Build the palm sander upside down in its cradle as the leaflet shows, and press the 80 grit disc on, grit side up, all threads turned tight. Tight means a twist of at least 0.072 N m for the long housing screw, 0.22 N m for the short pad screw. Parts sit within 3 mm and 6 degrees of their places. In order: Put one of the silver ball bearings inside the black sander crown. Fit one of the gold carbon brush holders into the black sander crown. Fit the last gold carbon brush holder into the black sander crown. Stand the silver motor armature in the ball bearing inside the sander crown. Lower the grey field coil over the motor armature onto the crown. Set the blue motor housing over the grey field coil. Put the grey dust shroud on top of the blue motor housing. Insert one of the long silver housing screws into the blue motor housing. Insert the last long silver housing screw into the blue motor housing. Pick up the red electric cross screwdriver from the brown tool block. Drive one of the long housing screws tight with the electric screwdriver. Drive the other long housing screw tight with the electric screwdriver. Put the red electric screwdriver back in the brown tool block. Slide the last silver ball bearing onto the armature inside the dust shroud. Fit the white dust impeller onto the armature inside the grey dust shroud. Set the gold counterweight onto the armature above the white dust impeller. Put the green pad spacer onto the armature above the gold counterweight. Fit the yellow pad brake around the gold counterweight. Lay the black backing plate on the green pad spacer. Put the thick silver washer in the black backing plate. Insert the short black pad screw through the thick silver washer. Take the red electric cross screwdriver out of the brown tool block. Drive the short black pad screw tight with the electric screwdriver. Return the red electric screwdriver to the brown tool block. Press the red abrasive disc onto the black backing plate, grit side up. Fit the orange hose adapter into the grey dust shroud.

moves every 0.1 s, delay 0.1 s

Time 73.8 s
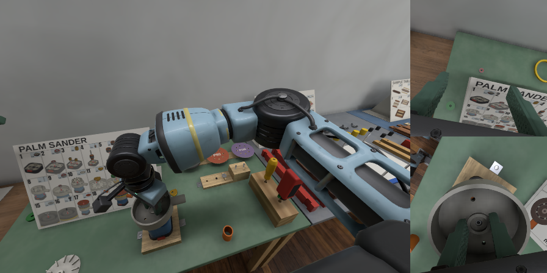C537 R459607302500600499412501547029e534537314 L347550332483582555596500529078e365525228 E484536

R500505500
R500505500
R500506500e500501500
R500505500e500501500
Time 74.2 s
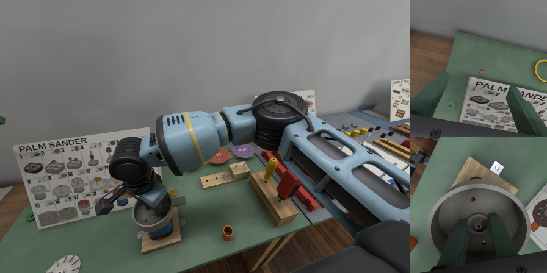C537 R459609302500600499412501547029e534538314 L346550332483582554596500529078e365525228 E484536

R500505500e499501500
R500505500e499502500
R500505500e499502500
R500505500
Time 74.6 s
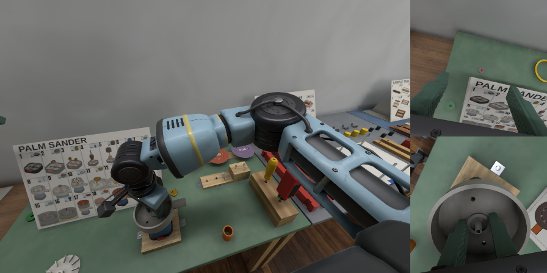C537 R459612302500600499412501547029e533539314 L347550332483582554596500529078e366525228 E484536

R500505500
R500505500
R500505500
R500505500
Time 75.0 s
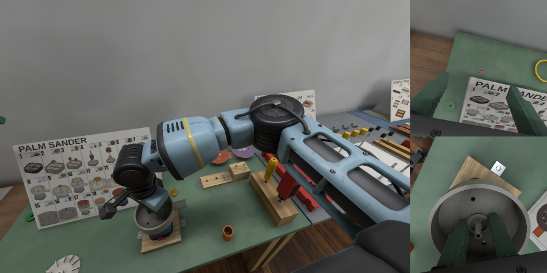C537 R459614302500600499412501547029e533540314 L347550332483582555596500529078e365525228 E484536

R500505500
R500504500
hold
hold
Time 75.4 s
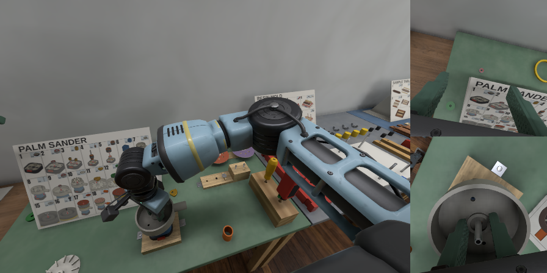C537 R459616302500600499412501547029e533541315 L347550332483582555596500529078e365525228 E484536

R500498500
R500497500
R500497500
R500498500
hold
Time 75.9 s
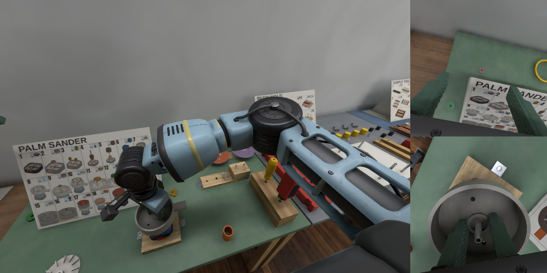C537 R459615302500600499412501547029e533540314 L347550332483582554596500529078e366525228 E484536

hold
hold
R500502500501500500500
R500504500502500499500
hold
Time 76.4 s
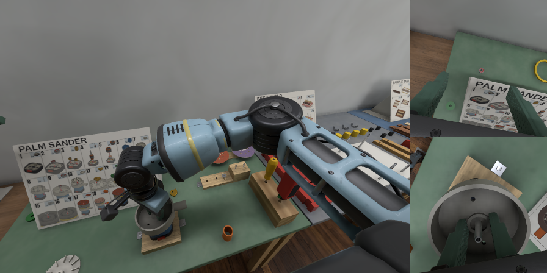C537 R459615302500600500412500547029e532540314 L347550332483582555596500529078e365525228 E484536

hold
R500501500
R500500500
R499499499
hold
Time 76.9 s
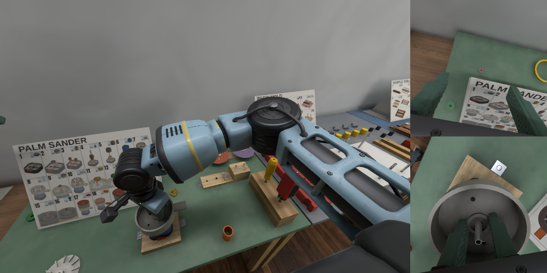C537 R459616302501600500412501547029e532540314 L347550332483582554596500529078e365525228 E484536

R499501500
hold
hold
hold
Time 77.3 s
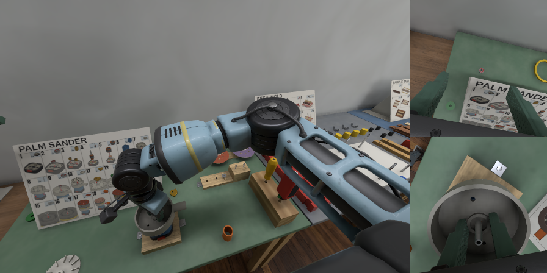C537 R459616302501600500412501547029e532541314 L347550332483582555596500529078e365525228 E484536

R500501500
R500502500
R500504500
R500506500
hold
R500500500
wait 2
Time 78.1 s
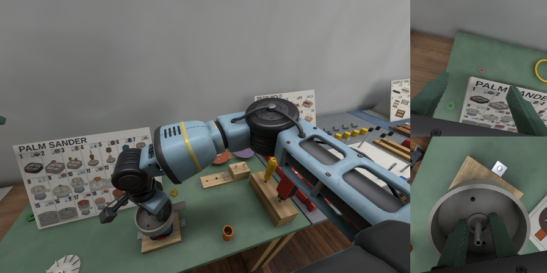C537 R459616302501600500412501547029e532541314 L347550332483582554596500529078e366525228 E484536

hold
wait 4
R500502500
R500504500
R500505501
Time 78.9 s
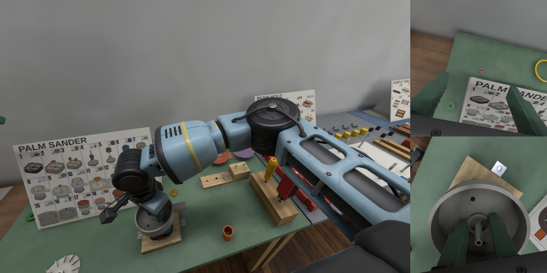C537 R459616302501600500412501547029e532541314 L347550332483582555596500529078e365525228 E484536

hold
R500505501
hold
R500500501500500500500
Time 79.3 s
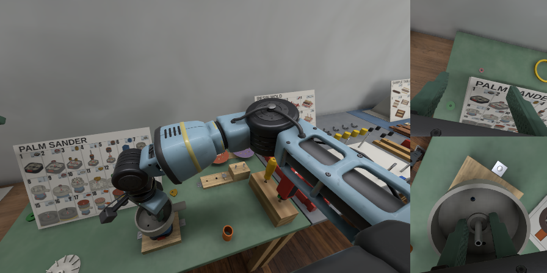C537 R459616302502600500412502547029e531541314 L347550332483582555596500529078e365526228 E484536

R500500501500500501500
hold
R500500500
hold
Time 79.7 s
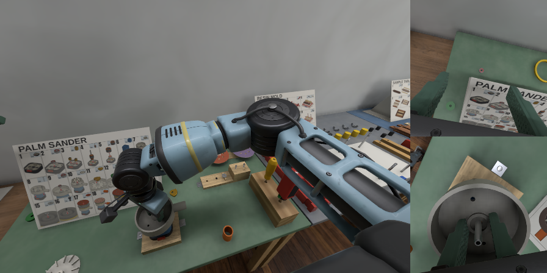C537 R459616302501600500412501547029e532541314 L347550331483582555596500529078e365525228 E484536

hold
hold
R500501500501499501500
hold
hold
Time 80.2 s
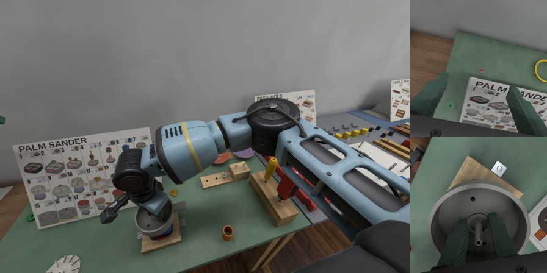C537 R459616302501600500411500546029e532541314 L347550332483582555596500529078e365525228 E484536

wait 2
R500501500
hold
R501501500
hold
R500500500 L500500500
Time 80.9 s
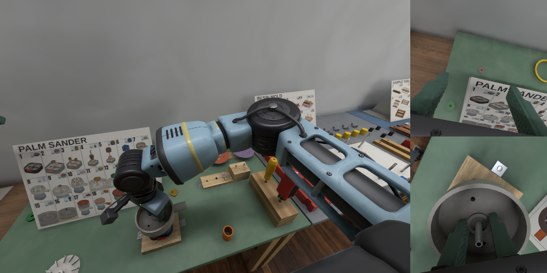C537 R459616302500600501411500546029e533541314 L347550331483582554596500529078e366525228 E484536

R500501501
hold
R499501501
R499502501
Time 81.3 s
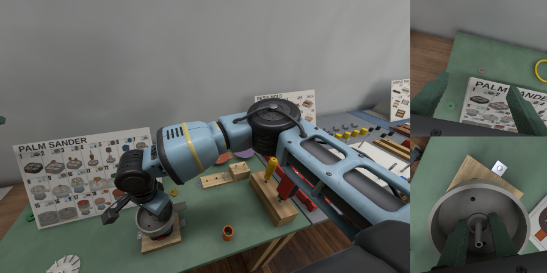C537 R459617302500600501411500546029e532541314 L347550332483582555596500529078e366525228 E484536

R499502500
R499502500
hold
hold
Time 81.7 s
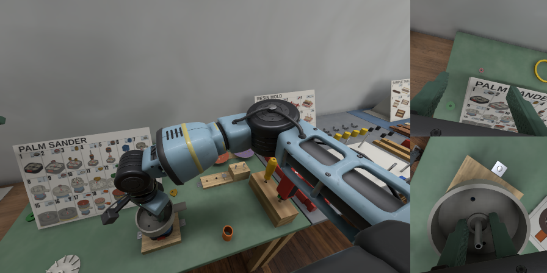C537 R459617302500600500411500546029e532542314 L346550332483582555596500529078e365525228 E484536

R499501500
R499499500
R499497500
hold
hold
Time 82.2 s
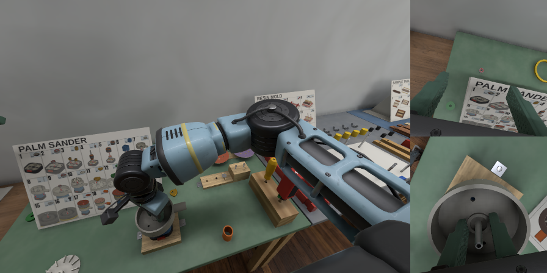C537 R459617302501600501411500546029e532541314 L347550332483582554596500529078e366525228 E484536

hold
hold
R500502500
R500504500
hold
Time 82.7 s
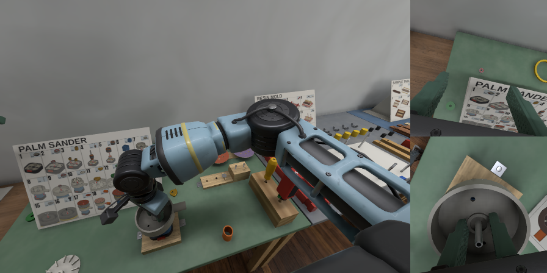C537 R459617302501600501411500546029e532542314 L347550332483582555596500529078e365525228 E484536

hold
R500500500
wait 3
R500500500500500500510
hold
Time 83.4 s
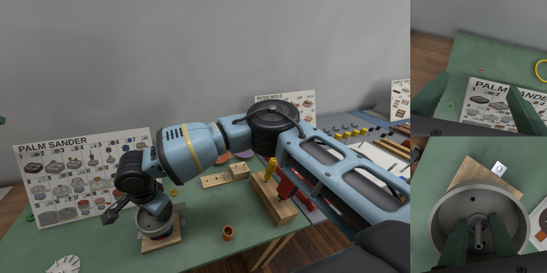C537 R459617302500600501411500546029e532542314 L347550332483582555596500529078e365525228 E484536

hold
hold
R500497500
R499488500
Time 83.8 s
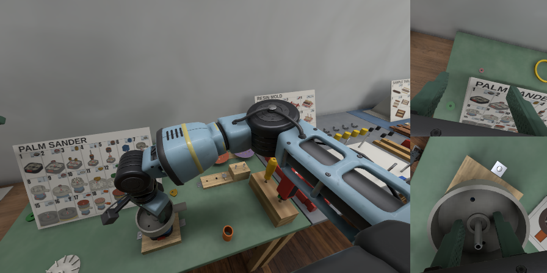C537 R459617302500600501411500546039e532542314 L347550332483582555596500529078e365525228 E484536

R500477501
R504470503
R510470507500500500497
R520475515
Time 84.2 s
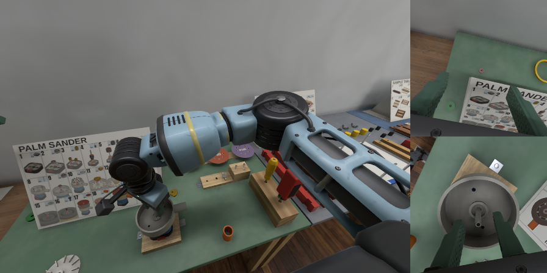C537 R461605304500600501411500546036e536536315 L347550332483582555596500529078e366525228 E484536

R531483523500501499496e531487506
R540492531e541493507
R545500535499500500497e546500507
R547506536e547504505
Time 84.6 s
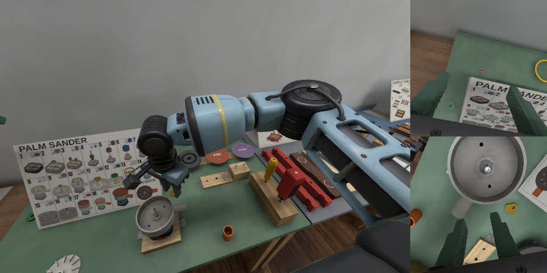C537 R477601317500600501412500547029e553533318 L346550332483582555596500529078e365526228 E484536

R547507536500501500496e545506502
R546507536500501500500e544505499
R547508536499500500497
R546508536
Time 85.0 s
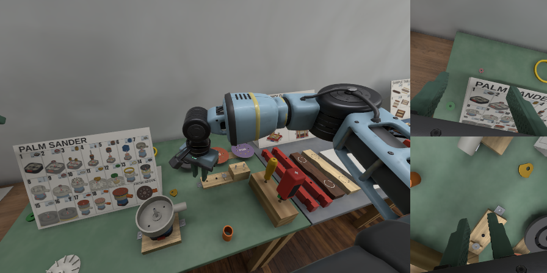C537 R498604333500600500412500547022e572536318 L346550332483582555596500529078e365526228 E484536

R546507537
R546508536e531505493
R546509535e526504493
R544512535500501500500e521506494
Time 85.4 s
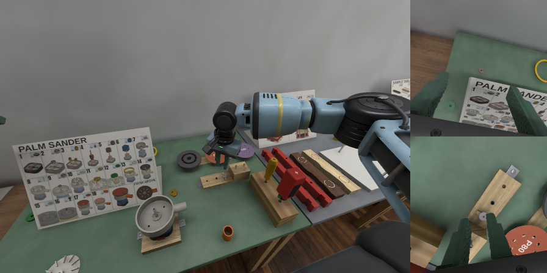C537 R518608349500600500412500547022e586539316 L347550332483582555596500529078e365525228 E484536

R539515531e517511495
R527519521e509512498
R515517512
R506510505
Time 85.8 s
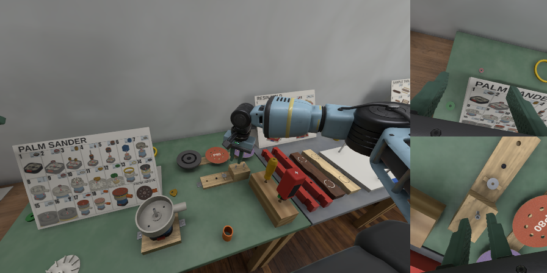C537 R530615359500600500412500548022e591543314 L346550331483582554596500529078e365525228 E484536

hold
hold
hold
hold
R501509501
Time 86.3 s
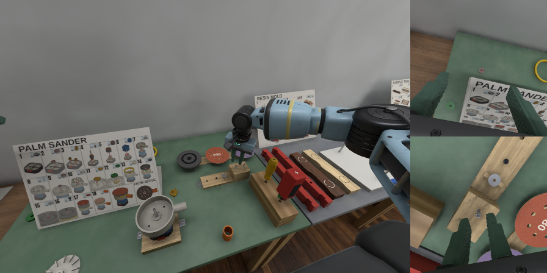C537 R531616359500600500412500548022e591543314 L347550332483582555596500529078e365525228 E484536

R502517501
R502519501
R500516501500500500478
R500509500
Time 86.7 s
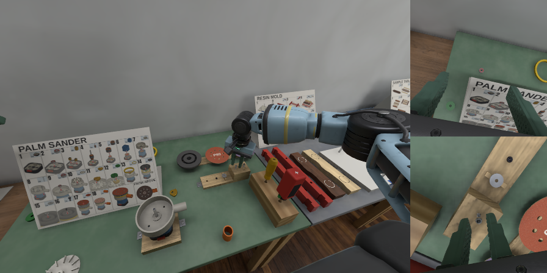C537 R531623360500600500412500548014e590547315 L347550332483582554596500529078e365525228 E484536

hold
R500501500
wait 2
R500488500
R500475500
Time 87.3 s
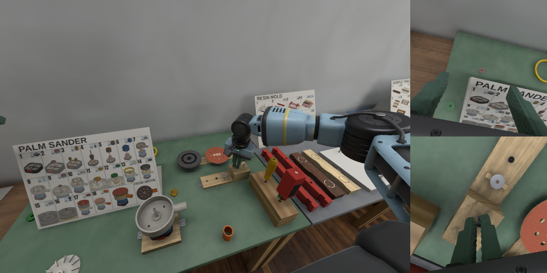C537 R532623360500600500412500548008e591547315 L347550332483582555596500529078e366526228 E484536

R500466500e503482498
R499466498
R491471493
R480478485
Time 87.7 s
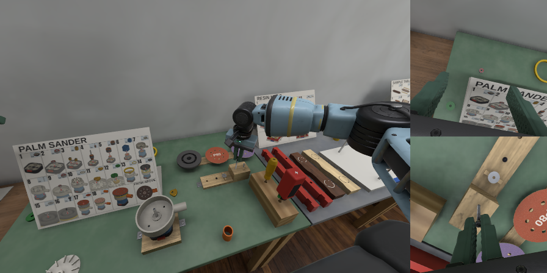C537 R531609359500600500412500548008e592540314 L346550332483582555596500529078e365526228 E484536

R468481477
R459483471e481487505
R455486468e475486506
R454487466500500500500
